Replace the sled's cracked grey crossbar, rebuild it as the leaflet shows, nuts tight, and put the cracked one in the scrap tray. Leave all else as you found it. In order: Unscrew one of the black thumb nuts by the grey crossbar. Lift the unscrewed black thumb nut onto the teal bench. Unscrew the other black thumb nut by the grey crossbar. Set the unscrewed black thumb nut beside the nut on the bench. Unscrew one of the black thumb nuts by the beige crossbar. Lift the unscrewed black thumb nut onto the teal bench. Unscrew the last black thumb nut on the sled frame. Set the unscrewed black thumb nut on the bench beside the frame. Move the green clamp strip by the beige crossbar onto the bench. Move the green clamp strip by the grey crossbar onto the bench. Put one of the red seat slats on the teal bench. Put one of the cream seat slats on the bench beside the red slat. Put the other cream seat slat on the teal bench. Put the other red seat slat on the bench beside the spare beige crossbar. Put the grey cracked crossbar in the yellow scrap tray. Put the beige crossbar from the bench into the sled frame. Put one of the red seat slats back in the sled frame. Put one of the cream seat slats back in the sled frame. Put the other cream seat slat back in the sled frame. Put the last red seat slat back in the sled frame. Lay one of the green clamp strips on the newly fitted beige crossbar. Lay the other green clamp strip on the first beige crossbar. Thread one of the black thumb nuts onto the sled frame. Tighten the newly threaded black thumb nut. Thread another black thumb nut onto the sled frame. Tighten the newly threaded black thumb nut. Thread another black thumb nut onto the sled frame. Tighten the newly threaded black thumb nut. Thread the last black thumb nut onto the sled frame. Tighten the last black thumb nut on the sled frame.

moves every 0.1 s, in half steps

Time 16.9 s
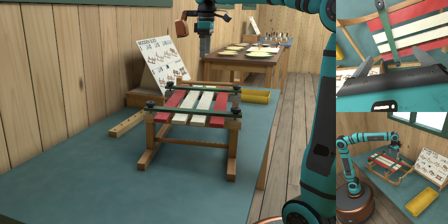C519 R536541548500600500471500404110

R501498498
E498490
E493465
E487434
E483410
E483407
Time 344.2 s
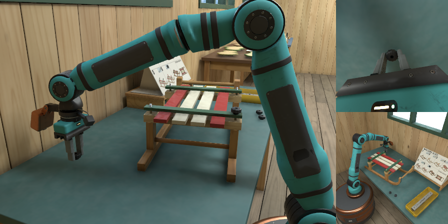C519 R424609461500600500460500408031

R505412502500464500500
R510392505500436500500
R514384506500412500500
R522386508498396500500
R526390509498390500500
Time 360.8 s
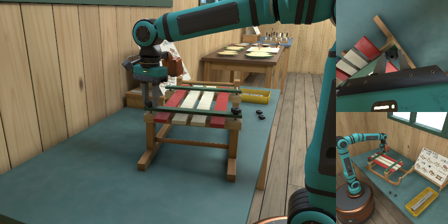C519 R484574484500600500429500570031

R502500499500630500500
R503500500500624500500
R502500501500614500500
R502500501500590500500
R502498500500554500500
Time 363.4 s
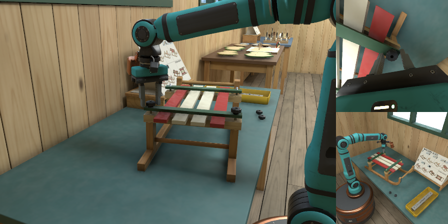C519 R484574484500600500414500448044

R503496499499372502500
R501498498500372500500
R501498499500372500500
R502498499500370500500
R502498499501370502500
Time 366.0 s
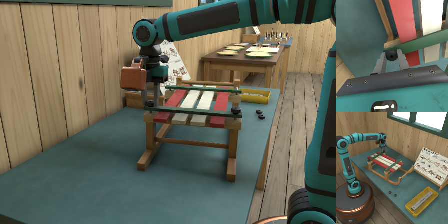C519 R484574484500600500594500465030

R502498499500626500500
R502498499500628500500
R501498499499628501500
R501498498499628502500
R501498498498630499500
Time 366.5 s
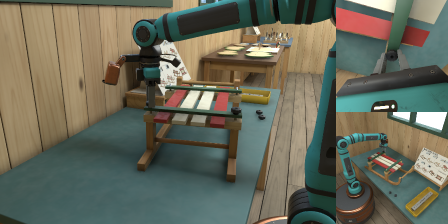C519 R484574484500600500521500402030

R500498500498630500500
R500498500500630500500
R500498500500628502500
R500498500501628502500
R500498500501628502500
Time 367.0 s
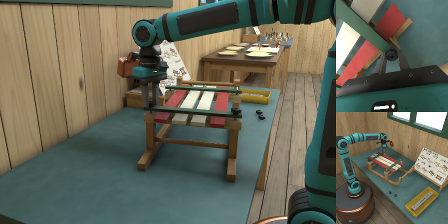C519 R484574484500600499421500439030

R500498500501628501500
R502498501500630500500
R502498501500630500500
R502498500500628500500
R502498500500628500500
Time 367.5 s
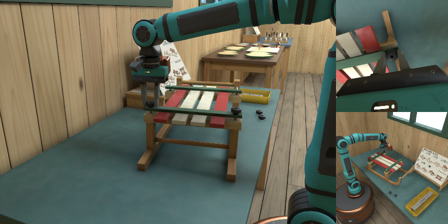C519 R484574484500600499407500536030

R502498499500628500500
R503498501500630500500
R503500500500630500500
R503500500500624500500
R502500501500612500500
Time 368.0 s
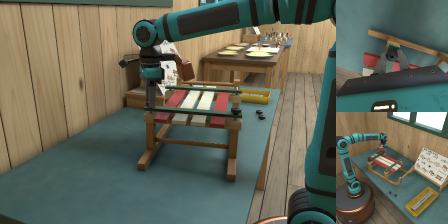C519 R483574484499600500471500596030

R502500501500590500500
R502500500500554498500
hold
hold
R502498500500500500500
hold
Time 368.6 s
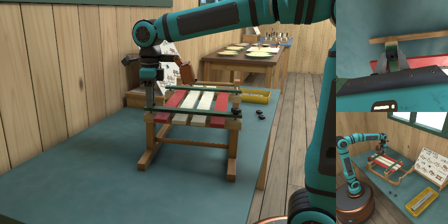C519 R483574484500600500512500599030

R502498500500500500514
hold
hold
hold
R502498500500488500500
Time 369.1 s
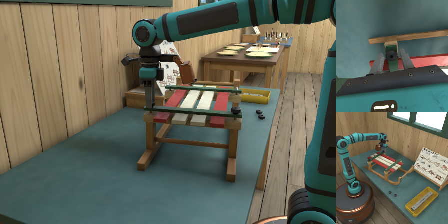C519 R484574484500600500512500599044

R502498500500458500500
R502498500500424500500
R502498498500394500500
R502498498500380500500
R502498499500374500500
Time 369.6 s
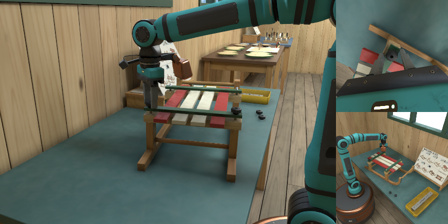C519 R484575484500600500446501584044

R501498498502372501500
R501498498502372501500
R502498499501372502500
R502496499500374500500
R502496499500374500500
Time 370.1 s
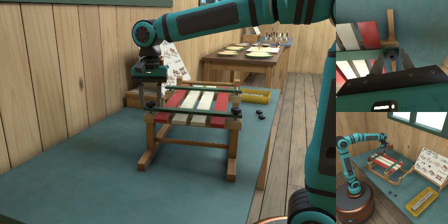C519 R484574484501600500400501498044

R502498500500374502500
R502498500500372502500
R503498499499372502500
R503498499500372500500
R501498499500374500500
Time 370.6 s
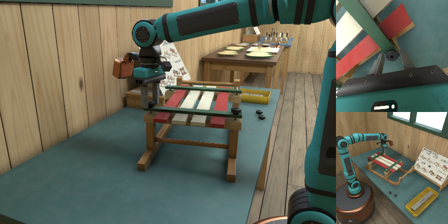C519 R484575484500600500448500414044

R502496499500374500500
R502496499498374501500
R502498500499372502500
R502498500500372502500
R502498500500372500500
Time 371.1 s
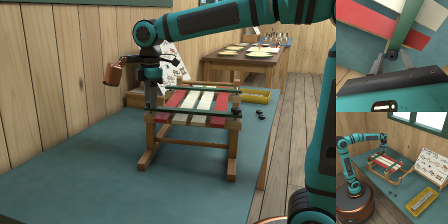C519 R484574484500600500545500411044

R503498499500372500500
R501498498500374500500
R501498499500374500500
R502496499500374500500
R502498499500372500500
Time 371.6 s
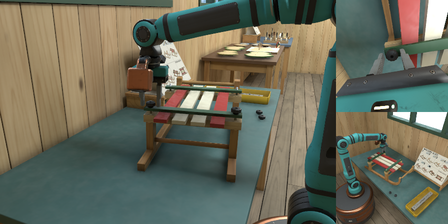C519 R484574484499600500600501490044

R502498500500372500500
R502498500500376498500
R500498500500386498500
R500498500501404498500
R501498498500440500500
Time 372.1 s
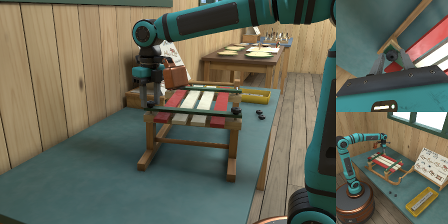C519 R483574484500600500570500571044

hold
hold
hold
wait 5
R503498497500500500460
R503498497500500500460
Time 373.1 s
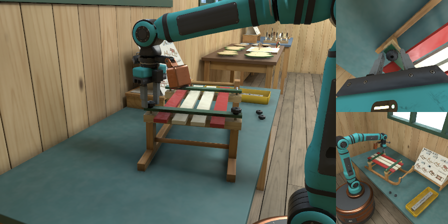C519 R484574484500600500566500575044

R501498499500500500460
R501498499500500500471
R501498499500506500500
R501498499500536500500
R501498499500570500500
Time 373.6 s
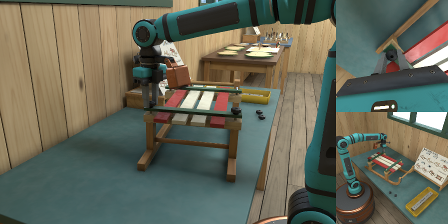C519 R484574484500600500571500570029

R501498499500602500500
R501498498500618500500
R501498498500626500500
R502498499500628500500
R502498500500628500500
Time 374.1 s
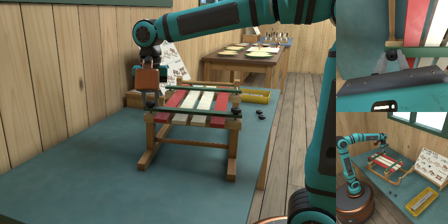C519 R484574484500600500599500488029

R502498500500628500500
R502498499500630500500
R502498499500630500500
R501498499500630500500
R503498500500628500500
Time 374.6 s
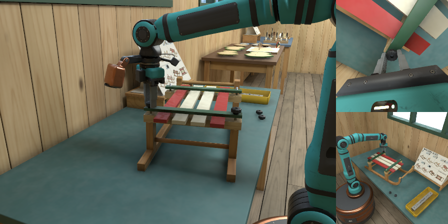C519 R483574484500600500542500409029

R503498499500628500500
R502498499500630500500
R502498498498630500500
R504498497498630500500
R504498499498628501500
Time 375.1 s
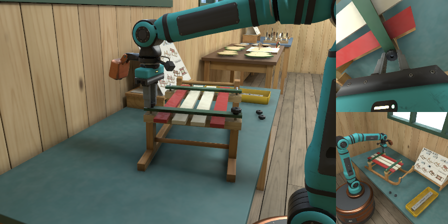C519 R483575484500600500445500417029

R503498498498630501500
R503500497500630500500
R502500497500630500500
R501500496499630502500
R502500498500630502500
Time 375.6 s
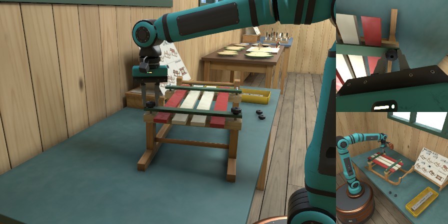C519 R484575484500600500400500502030

R502500498498630500500
R502500500498620498500
R502498499499602498500
R502498499500564500500
hold
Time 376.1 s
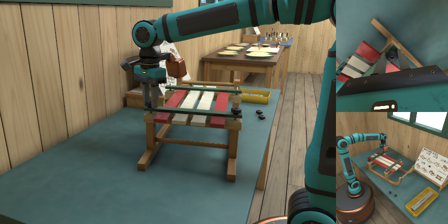C519 R483575484500600500434500575031

R503498500
hold
hold
R503498500500504500518
hold
hold
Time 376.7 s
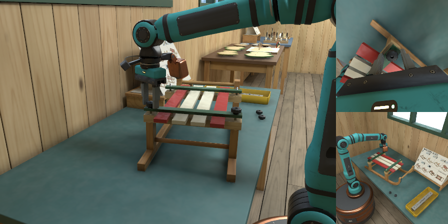C519 R484575484500600500437500578048

hold
R501496498
R501484498
R504470501
R511462506
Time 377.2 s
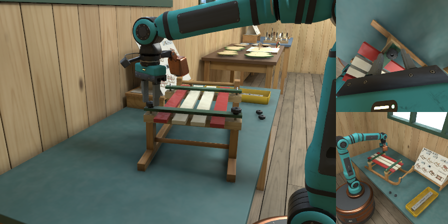C519 R484572484500600500437500578048

R524462514500498500500
R551472533
R578482553500494500500
R602492571500490500500
R617494581500484500500
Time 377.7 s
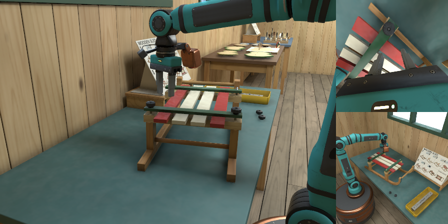C519 R499567495499600499434500575048

R624498586501478498500
R626498587501472499500
R627498588503470500500
R627498587503470500500
R628498586502468499500
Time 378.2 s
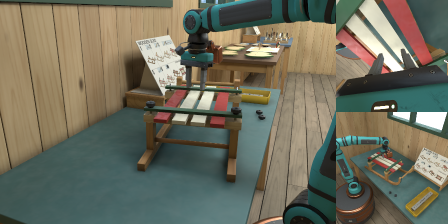C519 R527567515499600499419499559048

R627500587503468498500
R628500587503468498500
R629498587503468498500
R628498587502468499500
R627498587501468497500
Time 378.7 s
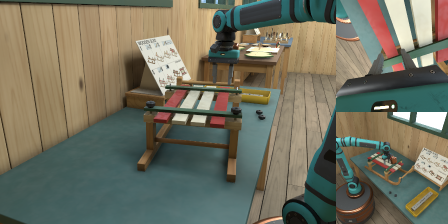C519 R555567534499600499407499537048

R628500587501468497500
R628500587503468497500
R628504588504468499500
R626508588502470500500
R626522587502470498500
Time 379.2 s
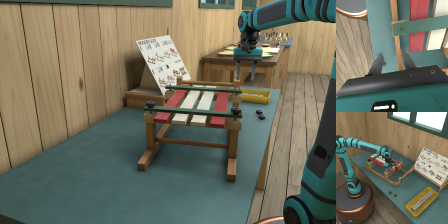C519 R583569554499600499401499513048

R622538584502468498500
R615560578502470498500
R602580568502472498500
R585606557502478498500
R565622542502484498500
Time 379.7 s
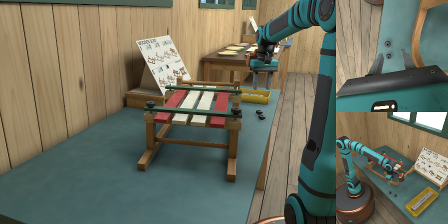C519 R606586570499600500400499492048

R542622527500490498500
R523610514
R510582505
R504554500
R502526498502500500500
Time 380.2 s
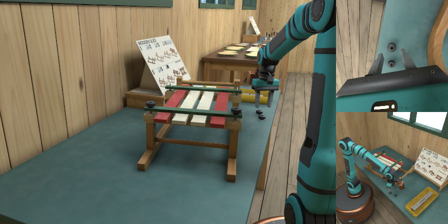C519 R610606573500600499401500489048

R500510498
hold
hold
hold
R502510498
R502524498
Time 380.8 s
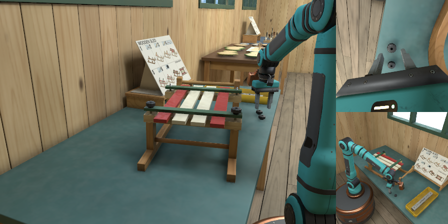C519 R610607573500600500401500489048

R500544498
R500554498
R500550498
R500538498
R500520498
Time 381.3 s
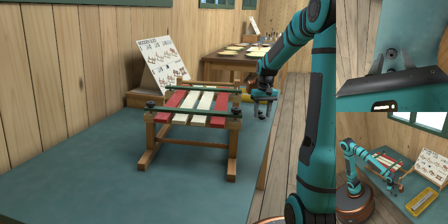C519 R610618573500600500401500489048

hold
hold
hold
R502498498500500500460
R502498498500500500460
R502498498500500500460
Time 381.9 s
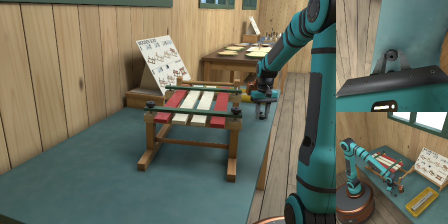C519 R610619573500600500401500489031

R500496498500500500490
R500496498500500500490
R500498498502500500490
R502494498
R502488498
R500478498
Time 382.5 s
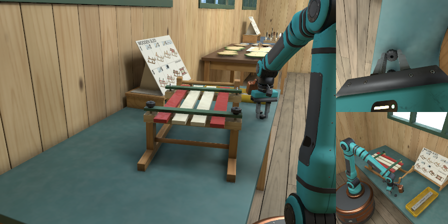C519 R610618573500600500401500489030

R500468498
R500464498
R502466498
R502476498
hold
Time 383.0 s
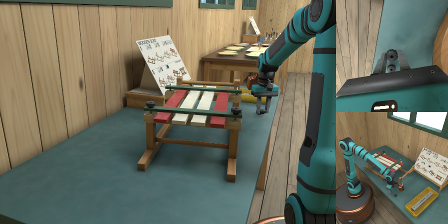C519 R610612573500600500401500489030

hold
R500496498
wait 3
R500482498
R500464498
R500430496
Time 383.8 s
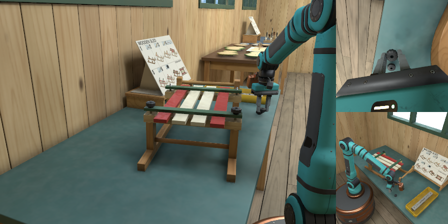C519 R610609573500600500401500489030

R499402494
R493374491
R485358486
R476350479
R467352470
